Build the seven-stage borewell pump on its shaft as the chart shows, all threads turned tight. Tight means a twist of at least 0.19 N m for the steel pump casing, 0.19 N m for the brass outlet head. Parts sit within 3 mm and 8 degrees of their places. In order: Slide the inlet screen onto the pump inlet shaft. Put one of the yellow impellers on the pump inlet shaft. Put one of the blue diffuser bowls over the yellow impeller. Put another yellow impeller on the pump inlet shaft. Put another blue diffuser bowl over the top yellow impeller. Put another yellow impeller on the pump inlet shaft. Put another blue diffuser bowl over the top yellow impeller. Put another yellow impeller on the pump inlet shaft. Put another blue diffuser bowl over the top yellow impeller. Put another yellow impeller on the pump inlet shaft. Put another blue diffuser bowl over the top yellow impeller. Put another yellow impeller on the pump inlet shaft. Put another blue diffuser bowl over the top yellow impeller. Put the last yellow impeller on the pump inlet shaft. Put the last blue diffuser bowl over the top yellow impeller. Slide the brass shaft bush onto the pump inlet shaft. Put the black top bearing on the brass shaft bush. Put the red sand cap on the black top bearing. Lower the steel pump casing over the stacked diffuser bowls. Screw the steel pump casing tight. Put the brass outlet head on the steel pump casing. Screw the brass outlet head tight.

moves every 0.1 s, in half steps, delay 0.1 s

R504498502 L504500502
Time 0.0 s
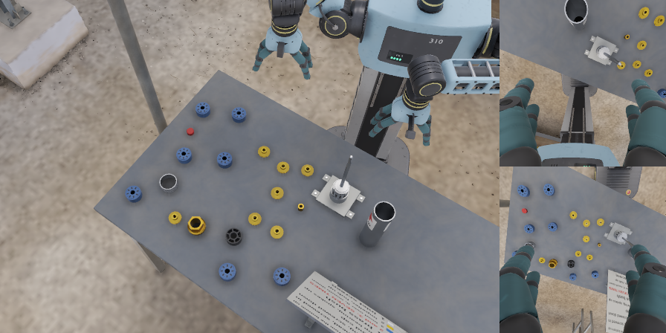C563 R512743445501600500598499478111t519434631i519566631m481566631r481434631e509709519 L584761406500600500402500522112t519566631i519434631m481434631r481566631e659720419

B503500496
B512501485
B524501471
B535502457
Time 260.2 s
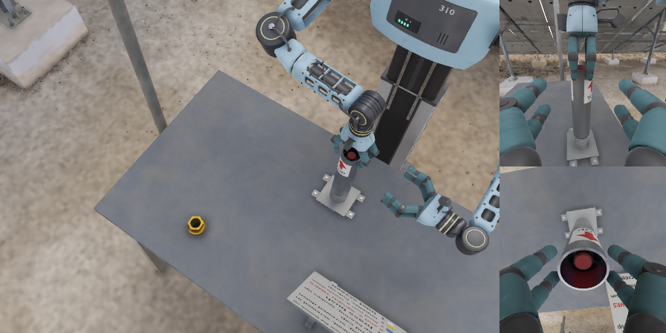C563 R560795410500600500580500439059t519462631i519537631m481538631r481462631e508738466 L588794383428500569569500572085t518550631i519449631m481449631r481550631e668773407

R501500502500370500500
R501498502500370500500
R500498504500372500500
R499498503500372500500
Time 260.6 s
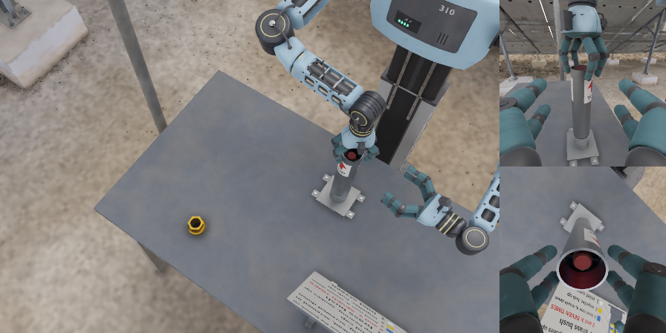C563 R561795410501600500599499513059t519462631i519537631m481538631r481462631e508734465 L588794383428500569569500572085t518550631i519449631m481449631r481550631e668773407

R499500503500370500500e497476492
R499500503500370500500
R499500503500370500500
R499498503500372500500
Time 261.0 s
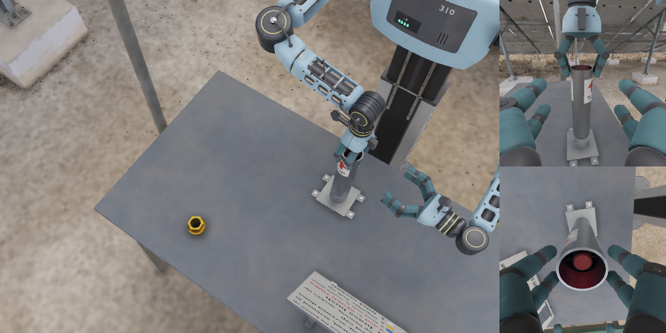C563 R560796410500600501562499579059t519462631i519537631m481538631r481462631e507730464 L588794383428500569569500572085t518550631i519449631m481449631r481550631e668773407

R499498503500370500500
R499498503498374501500
R500498504498388501500
R500500504500410500500e500484496
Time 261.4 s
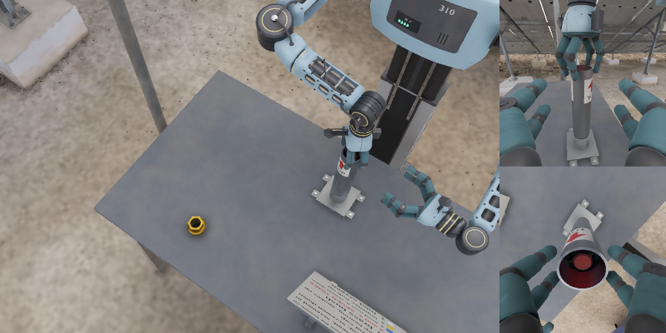C563 R560795409500600501499499600059t519462631i519537631m481538631r481462631e507727463 L588794383428500569569500572085t518550631i519449631m481449631r481550631e668773407

R499498503500444500500
hold
R499500503500492500500
hold
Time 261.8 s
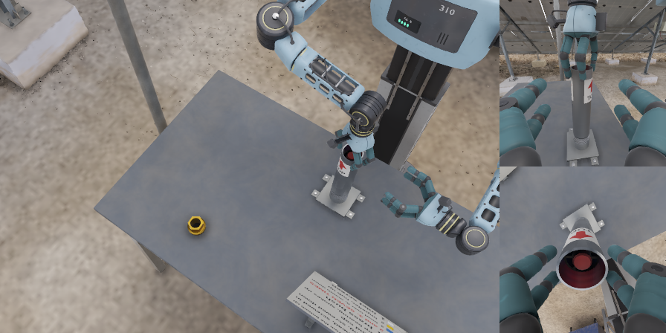C563 R560795410499600500459499591059t519462631i519537631m481538631r481462631e507725462 L588794383428500569569500572085t518550631i519449631m481449631r481550631e668773407

hold
R502498503499502498500t500505500i500495500m500495500r500505500
R502498503499506498500
R499498503500520500500t500505500i500495500r500505500
R499500503500538500500t500505500i500495500m500495500r500505500
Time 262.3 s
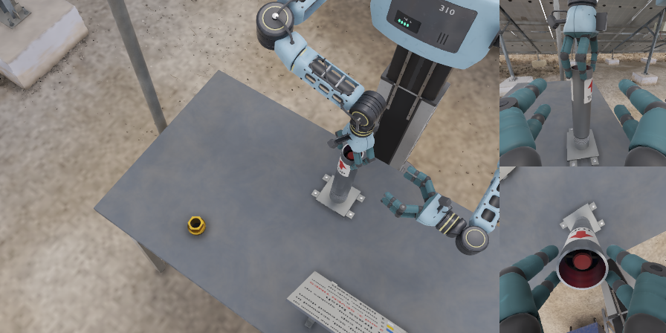C563 R560796410500600500459500591056t519464631i519536631m481536631r481464631e507725462 L588794383428500569569500572085t518550631i519449631m481449631r481550631e668773407

R499500503500570500500t500505500i500495500m500495500r500505500
R499500503500598500500
R499500503500618500500i500494499m500495499r500505499
R500500504500626500500t500509498i500485497m500486497r500515497e500514504
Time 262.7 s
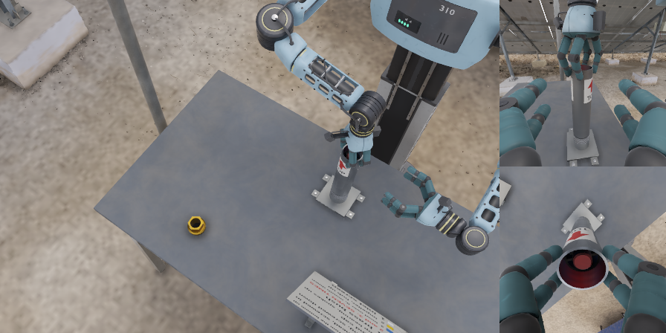C563 R561796409500600500486500599046t519469631i519531631m481531631r481469631e507727463 L588794383428500569569500572085t518550631i519449631m481449631r481550631e668773407

R499500506500630500500t499515496i500475493m500477493r500524493
R499498503500630500500t499516496i500475493m500477494r500525493
R499498503500630500500
R500498504500630500500
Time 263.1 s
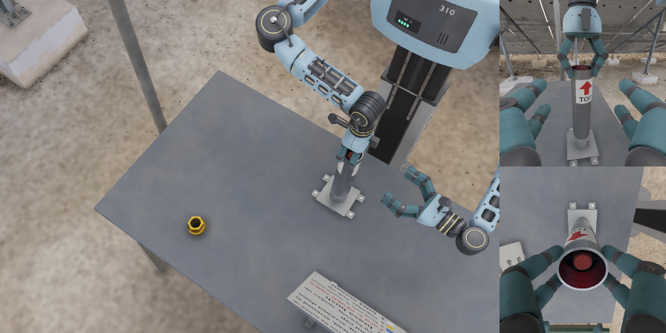C563 R561796409500600500565499576043t519470630i519529631m481529630r481470631e507730464 L588794383428500569569500572085t518550631i519449631m481449631r481550631e668773407

R500498504500628500500
R500498504500628500500e503518505
R500498504500628500500
R500498504500630500500
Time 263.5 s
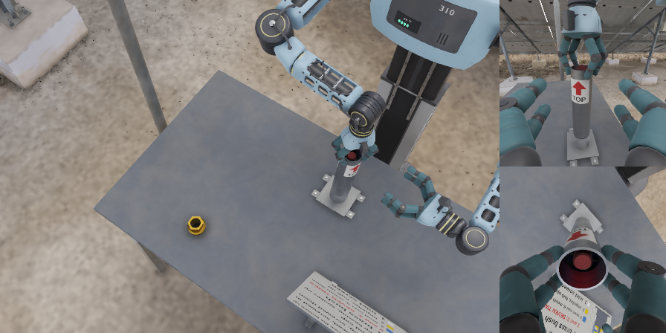C563 R560796409501600500600499510042t519470630i519529631m481529631r481471631e508734465 L588794383428500569569500572085t518550631i519449631m481449631r481550631e668773407

R500498504500630500500
R500498504500630500500e503516505
R500498504500628500500t500514497i500477493r500523493
R500498504500628500500
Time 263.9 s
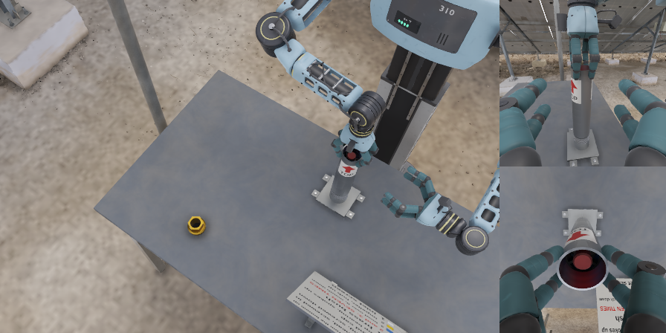C563 R560796409500600500578500437042t519470630i519529631m481529631r481471631e508737466 L588794383428500569569500572085t518550631i519449631m481449631r481550631e668773407

R500498504500628500500
R500498504500630500500i500478493m500479494r500522493
R500498504500630500500
R500498504500630500500
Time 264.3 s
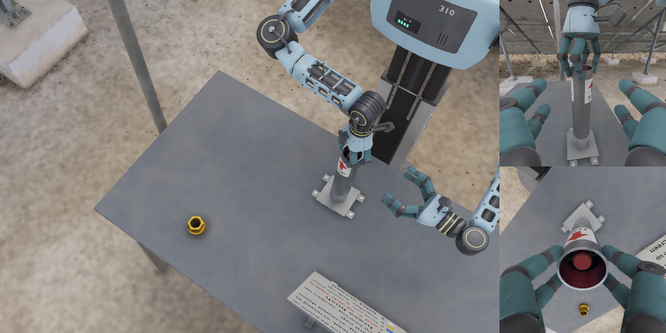C563 R560796409500600500512500401042t519471630i519529631m481529631r481471631e510741467 L588794383428500569569500572085t518550631i519449631m481449631r481550631e668773407

R500498504500628500500
R500498504500628500500t499513497i500478494m500480495r500521494e511524507
R500498504500630500500
R500498504500630500500t499512497
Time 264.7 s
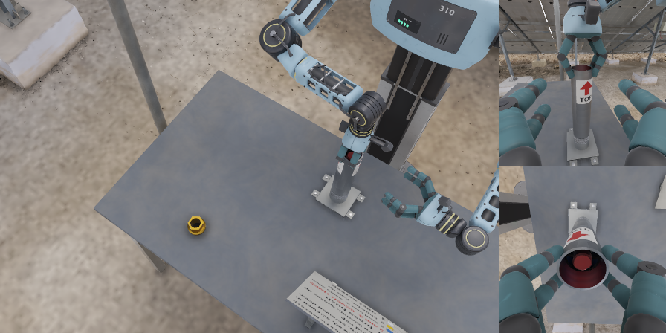C563 R560796410500600500439500421042t519471630i519530631m481529631r481471631e512746469 L588794383428500569569500572085t518550631i519449631m481449631r481550631e668773407

R500498504498630501500
R499498503498628501500
R499498503500628500500e520528509
R499498503499626498500
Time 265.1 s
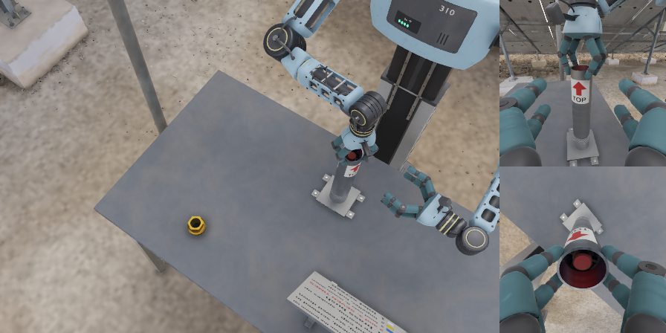C563 R560796410499600500401499486043t519471630i519530631m481529631r481471631e515752470 L588794383428500569569500572085t518550631i519449631m481449631r481550631e668773407

R499500503500612500500
R499498503498590501500t500514497i500477493m500479494r500522494
R499498503498556501500
hold
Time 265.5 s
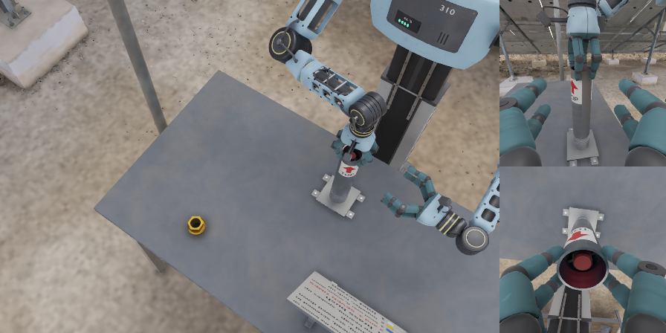C563 R560796410500600500412500547043t519471630i519530631m481529631r481471631e519756472 L588794383428500569569500572085t518550631i519449631m481449631r481550631e668773407

R499498503500508500500
hold
hold
R499498503500498500500t499510498i500483496m500484496r500516496
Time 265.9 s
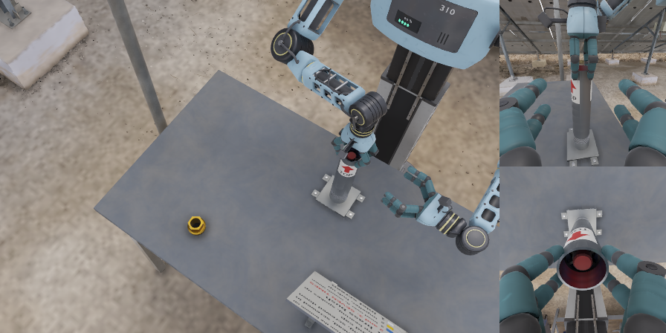C563 R561796410500600500421499562042t519471630i519530631m481529631r481471631e520757472 L588794383428500569569500572085t518550631i519449631m481449631r481550631e668773407

R499498503500494500500t500503499i500494499m500495499r500506499
R499498503500480500500t500499500i500501500m500501500r500499500
R499498503498462501500t500497500i500503500m500503500r500497500
R499498503497430499500t500495500i500505500m500505500r500495500e480478494
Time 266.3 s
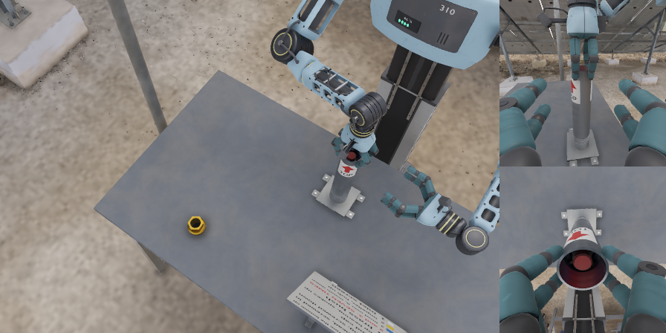C563 R561796410500600501419499559045t519470630i519531631m481530631r481470631e519757472 L588794383428500569569500572085t518550631i519449631m481449631r481550631e668773407

R499498503499400498500t500493500i500507500m500507500r500493500
R499500506500380500500t499494501m500507500
R500498504500374500500t499497501i500503500m500504500r500496500
R500498504500372500500r500499500
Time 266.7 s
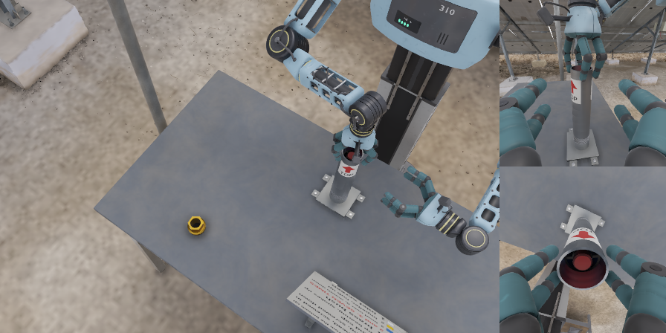C563 R560796410500600500401500511057t519463630i519537631m481536631r481464631e516753471 L588794383428500569569500572085t518550631i519449631m481449631r481550631e668773407

R499498503500370500500e479464489
R499498503500370500500
R499498503500370500500
R499500503502372499500
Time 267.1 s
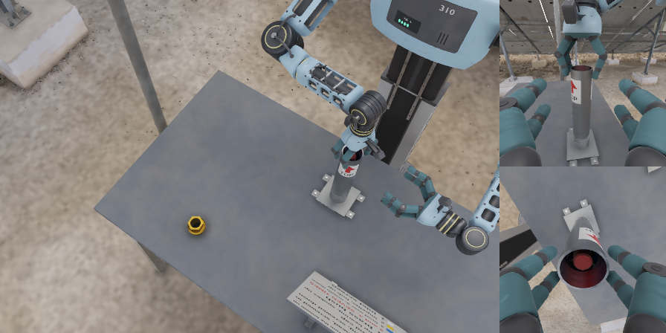C563 R560796410499600499422499438059t518462631i519538631m481538631r481462631e512747469 L588794383428500569569500572085t518550631i519449631m481449631r481550631e668773407

R499500503502372499500
R499498503500370500500
R499498503500370500500e487468491
R500498504500370500500
